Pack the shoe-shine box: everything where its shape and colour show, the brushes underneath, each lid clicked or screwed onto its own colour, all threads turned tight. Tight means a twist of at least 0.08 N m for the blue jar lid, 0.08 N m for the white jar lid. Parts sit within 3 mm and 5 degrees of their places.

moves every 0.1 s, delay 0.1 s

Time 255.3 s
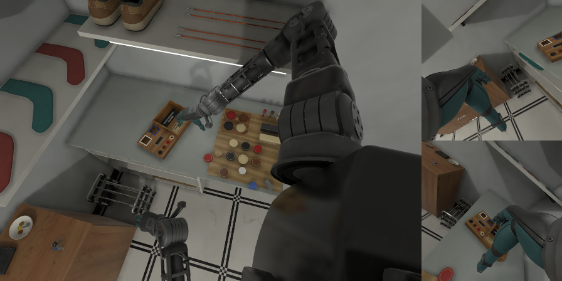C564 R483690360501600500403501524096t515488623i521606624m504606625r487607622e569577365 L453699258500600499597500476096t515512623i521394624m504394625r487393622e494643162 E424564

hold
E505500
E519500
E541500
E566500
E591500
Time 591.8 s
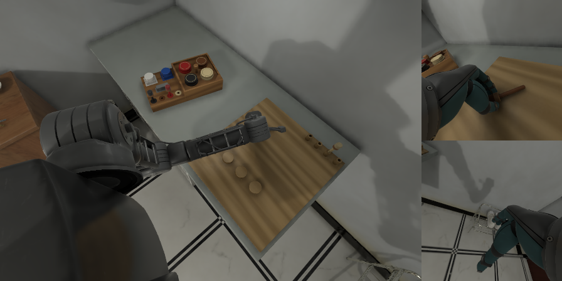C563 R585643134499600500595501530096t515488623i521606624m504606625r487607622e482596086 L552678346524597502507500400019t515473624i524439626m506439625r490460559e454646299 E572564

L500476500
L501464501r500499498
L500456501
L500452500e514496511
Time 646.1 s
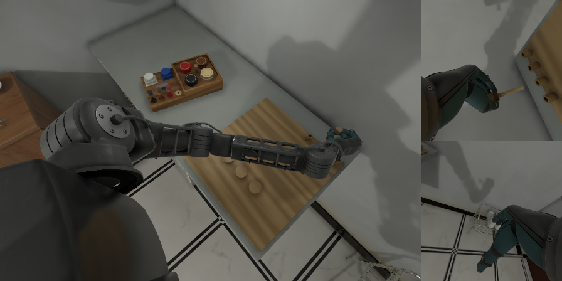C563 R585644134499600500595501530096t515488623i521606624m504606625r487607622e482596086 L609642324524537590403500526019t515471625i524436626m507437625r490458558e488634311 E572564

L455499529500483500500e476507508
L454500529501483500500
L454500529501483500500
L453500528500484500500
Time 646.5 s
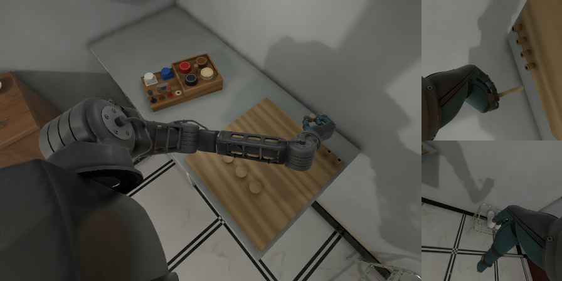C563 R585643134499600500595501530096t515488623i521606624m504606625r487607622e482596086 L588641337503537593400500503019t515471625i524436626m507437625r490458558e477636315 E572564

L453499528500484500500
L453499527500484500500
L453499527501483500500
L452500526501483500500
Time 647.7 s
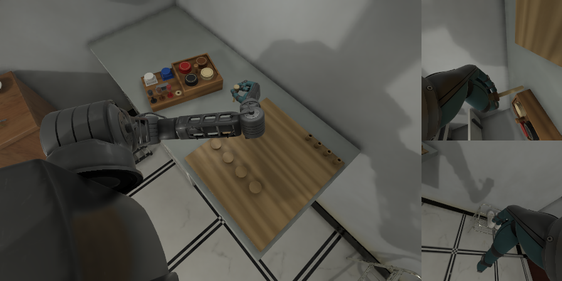C563 R585644134499600500595501530096t515488623i521606624m504606625r487607622e482596086 L524641370442537572422501437019t515471625i524436626m507437625r490458558e445636321 E572564

L450499523500484501500
L450499522500484500500e479499493
L449499521500484500500e481503487
L449500521500484500500e485507480
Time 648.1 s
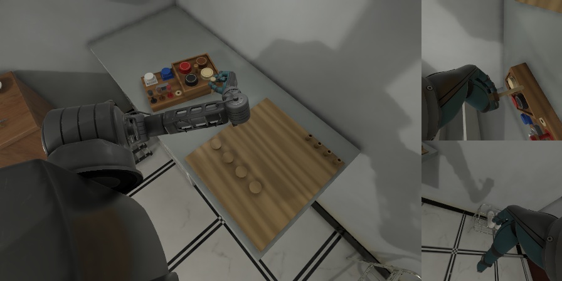C563 R585644134499600500595501530096t515488623i521606624m504606625r487607622e482596086 L502640379426537557439501421019t515471625i524436626m507437625r490458558e435635320 E572564

L449500521500484500500e489507480
L449500521500485501500e488503487
L450501520501485501500e487499494
L455505519501486500500
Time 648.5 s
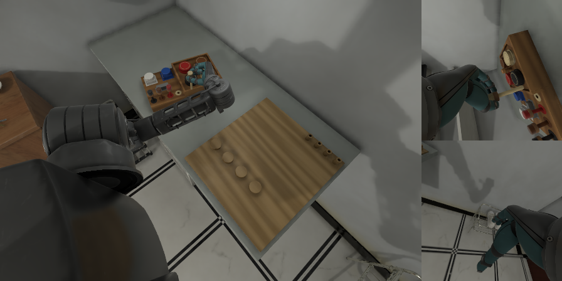C563 R585644134499600500595501530096t515488623i521606624m504606625r487607622e482596086 L479640388415537538459500409019t515471625i524436626m507437625r490458558e429637313 E572564

L469516513500491500500
L485525506500495500500
L495526502
L500521500
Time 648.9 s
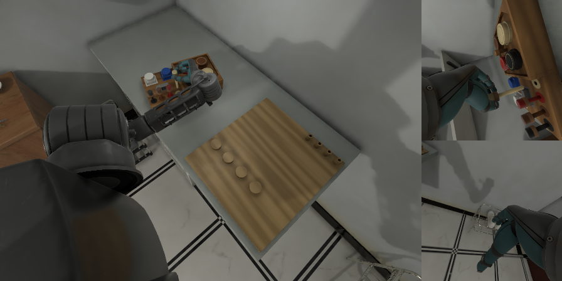C563 R585643134499600500595501530096t515488623i521606624m504606625r487607622e482596086 L465646393411537525473501404019t515471625i524436626m507437625r490458558e426637310 E572564

L500512500
hold
hold
hold
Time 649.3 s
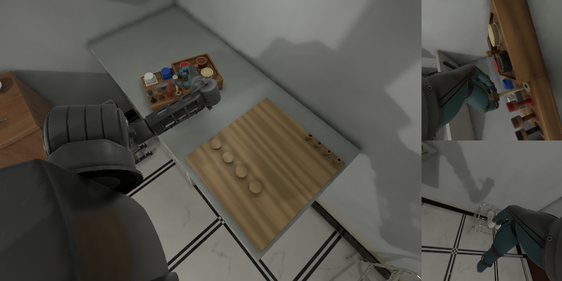C563 R585643134499600500595501530096t515488623i521606624m504606625r487607622e482596086 L465652393410537525474501404019t515471625i524436626m507437625r490458558e426638309 E572564

L500501500499500499500
L499502500498500498500
L499501501498500498500
L499501501499500498500i500505499m499502500r500499500
hold
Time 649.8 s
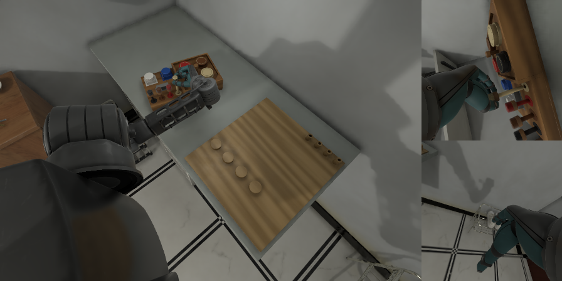C563 R585643134499600500595501530096t515488623i521606624m504606625r487607622e482596086 L465652393411539524474500404019t515471625i524436626m507437625r490458558e426638309 E572564

hold
hold
hold
L500501500
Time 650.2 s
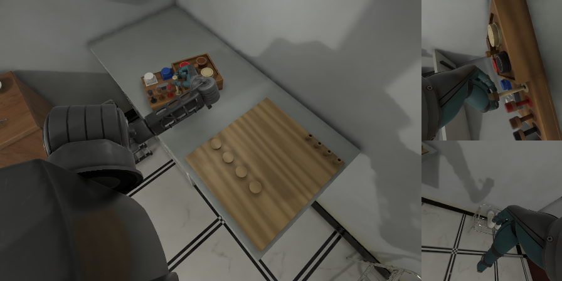C563 R585643134499600500595501530096t515488623i521606624m504606625r487607622e482596086 L465652393412540524474500404019t515470625i525436626m506436626r490458558e426638308 E572564

L499501500
L499502500
L500502500
L500503500
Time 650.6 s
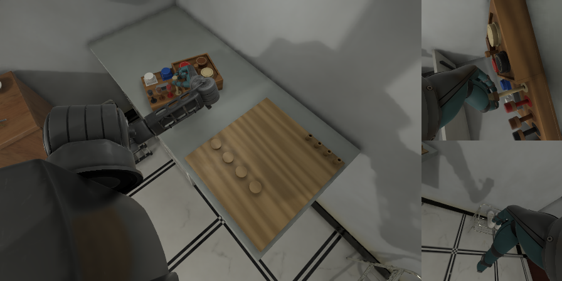C563 R585643134499600500595501530096t515488623i521606624m504606625r487607622e482596086 L464653393412540524474500404019t515470625i525436626m506436626r490458558e426638308 E572564

L500503500
L500504500
hold
hold
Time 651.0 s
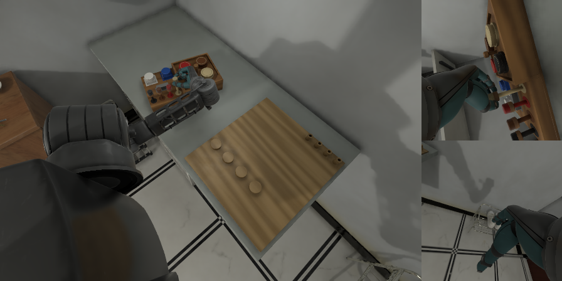C563 R585643134499600500595501530096t515488623i521606624m504606625r487607622e482596086 L464654393412540524474500404019t515470625i525436626m506436626r490458558e426638308 E572564

hold
L500501500
L500504500
L500505500
L500505500
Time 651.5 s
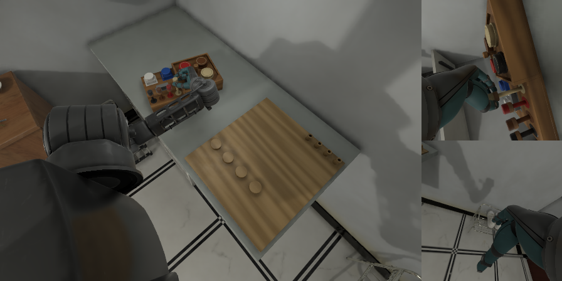C563 R585643134499600500595501530096t515488623i521606624m504606625r487607622e482596086 L464655393412540524474500404019t515470625i525436626m506436626r490458558e426638308 E572564

L500505500
L500506500
L500506500
L500505500
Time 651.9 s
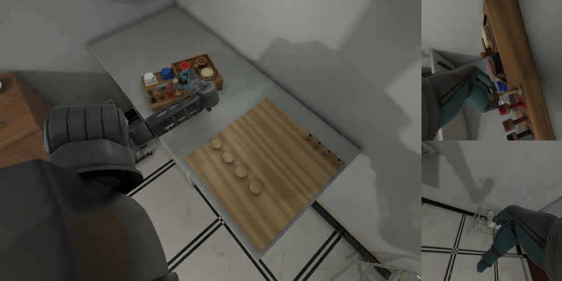C563 R585643134499600500595501530096t515488623i521606624m504606625r487607622e482596086 L464658393412540524474500404019t515470625i525436626m506436626r490458558e426639307 E572564

L500505500
L500505500i499506498m500504499
L500505500
L500506500
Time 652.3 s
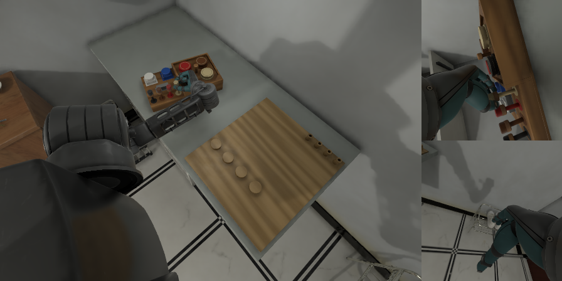C563 R585643134499600500595501530096t515488623i521606624m504606625r487607622e482596086 L464660393412540524474500404019t515470625i525436626m506436626r490458558e426639307 E572564

L500505500
hold
hold
hold
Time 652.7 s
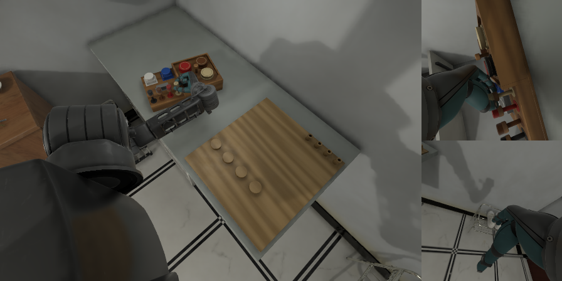C563 R585643134499600500595501530096t515488623i521606624m504606625r487607622e482596086 L464662394412540524474500404019t515470625i525436626m506437626r490458558e427639306 E572564

Lt501496499i499503499m500501499
Lt501500500i500500501m500501500
Lt500502500i500498500m500498500
Lt500504500i500496500m500495500
Lt500507500i500492499m500492500r500501502
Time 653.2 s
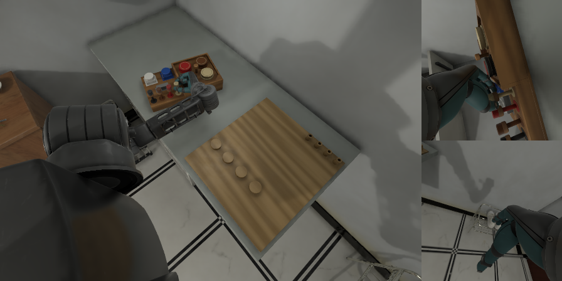C563 R585643134499600500595501530096t515488623i521606624m504606625r487607622e482596086 L464662393412540524474500404021t514472625i524435626m506436626r490458558e427639306 E572564

Li500494500m500494500r500501505
Lt501503500r500502506
Li499500500r500501505
Lr500501504
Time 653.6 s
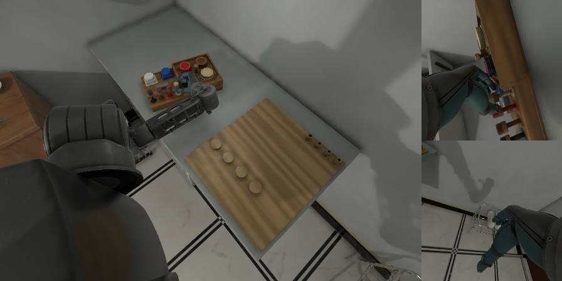C563 R585643134499600500595501530096t515488623i521606624m504606625r487607622e482596086 L464662393412540524474500404035t514478625i524428626m506429626r490459562e427639306 E572564

hold
L500492500e497497504
L500480500
L502467499500501500500
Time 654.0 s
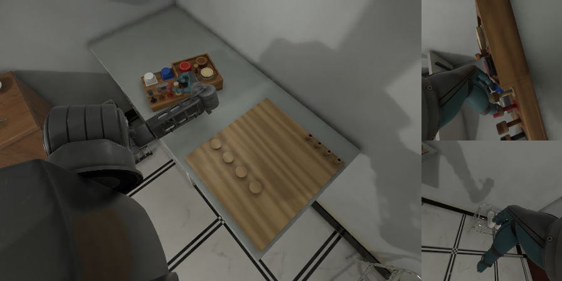C563 R585643134499600500595501530096t515488623i521606624m504606625r487607622e482596086 L464659393412540524473500404034t515478625i523429626m506429626r490460566e426638308 E572564

L507458496499502500500
L518462489500505500500
L534475481500510500500
L544487474500514500500e507501504
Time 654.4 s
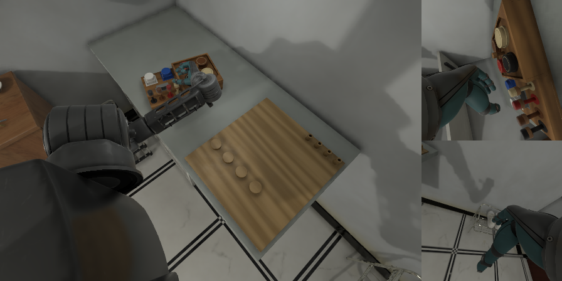C563 R585644134499600500595501530096t515488623i521606624m504606625r487607622e482596086 L470644390413541529468500405034t515478625i523429626m506429626r490460566e427638310 E572564

L547493472500515500500
L547495472500514500500
L547495473500514500500
L547495472500515500500
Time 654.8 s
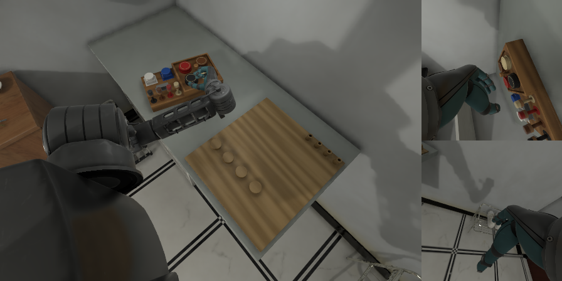C563 R585644134499600500595501530096t515488623i521606624m504606625r487607622e482596086 L488641381421540545450500413034t515478625i523429626m506429626r490460566e431639311 E572564

L547495472500515500500
L545495473500514500500
L544495475500514500500e520502504
L537496479500512500500
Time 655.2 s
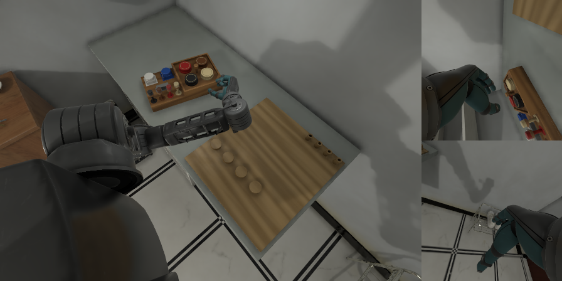C563 R585643134499600500595501530096t515488623i521606624m504606625r487607622e482596086 L508639369432540561433500426034t515478625i523429626m506429626r490460566e439641311 E572564

L528496484500509500500
L517498489499506500500
hold
L501500500
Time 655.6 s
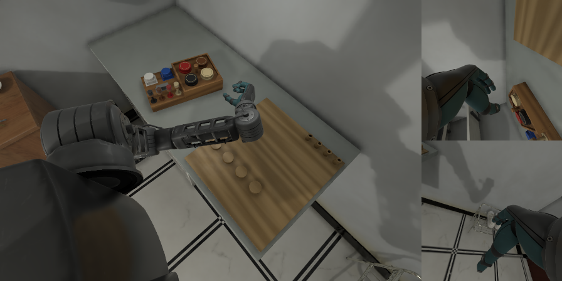C563 R585643134499600500595501530096t515488623i521606624m504606625r487607622e482596086 L521637362441540570423499436034t515478625i523429626m506429626r490460566e445641312 E572564

L500500501
hold
hold
hold
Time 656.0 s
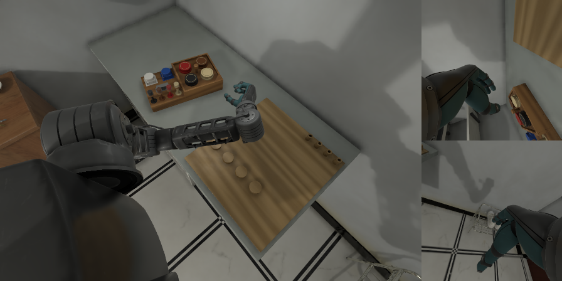C563 R585643134499600500595501530096t515488623i521606624m504606625r487607622e482596086 L521637362442540570423499437034t515478625i523429626m506429626r490460566e445641312 E572564

hold
hold
hold
hold
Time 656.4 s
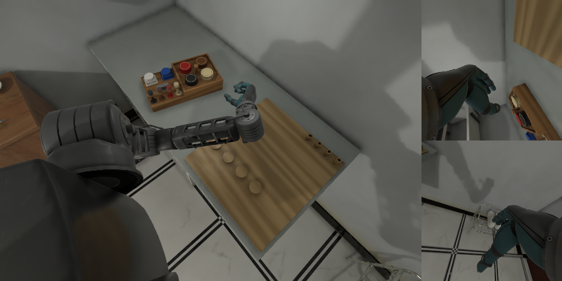C563 R585643134499600500595501530096t515488623i521606624m504606625r487607622e482596086 L521637362442540570423499436034t515478625i523429626m506429626r490460566e445641312 E572564

hold
hold
hold
hold
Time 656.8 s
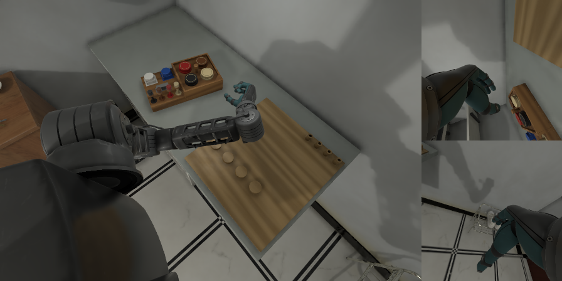C563 R585643134499600500595501530096t515488623i521606624m504606625r487607622e482596086 L521637362442540570423499436034t515478625i523429626m506429626r490460566e445641312 E572564

done
